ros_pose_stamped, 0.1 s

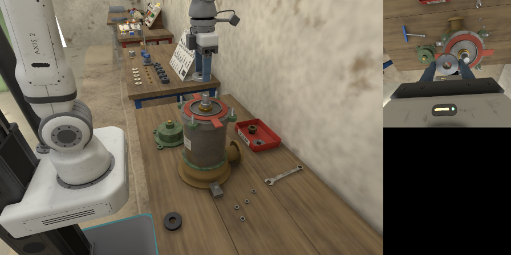R 448 64 354, 0 1 -100, 4 -100 -1, 57. Base. Camera 260 -515 582, 21 79 -58, 96 -26 -2
pose: {position: {x: 0.4483, y: 0.0635, z: 0.3539}, orientation: {x: -1.000, y: -0.018, z: 0.001, w: 0.007}}
gripper: {position: 0.0573}
base: {forward: 0.0000, left: 0.0000, turn_left: 0.000}

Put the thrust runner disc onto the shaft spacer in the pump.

pose: {position: {x: 0.4444, y: 0.0199, z: 0.3597}, orientation: {x: -1.000, y: -0.017, z: 0.002, w: 0.004}}
gripper: {position: 0.0476}
